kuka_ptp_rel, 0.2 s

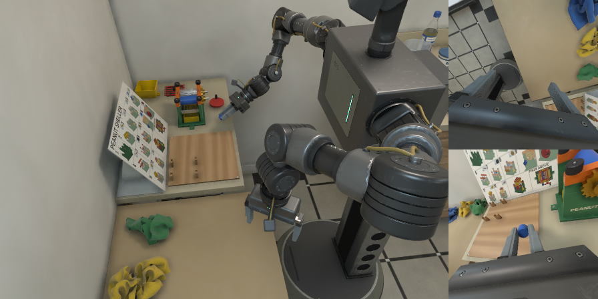R joints 45 76 -106 118 32 -20 -105, 468 -386 96, 83 30 -47, 23 -95 -19, 21. L joints 137 49 -130 132 -69 19 -136, 400 340 313, 1 0 -100, 84 -54 1, 110. Torso joints 846. Base. Camera 526 805 1059, -3 -71 -70, -99 10 -6

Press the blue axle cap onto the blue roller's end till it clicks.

R: PTP_REL {A1 -5.83, A2 -2.42, A3 -1.98, A4 -8.94, A5 18.82, A6 6.41, A7 -3.30}
R: GRIP(0.3)
L: PTP_REL {A1 0.26, A2 -0.01, A3 0.08, A4 0.09, A5 -0.09, A6 0.25, A7 0.09}
SET_torso({t1 -1.4})
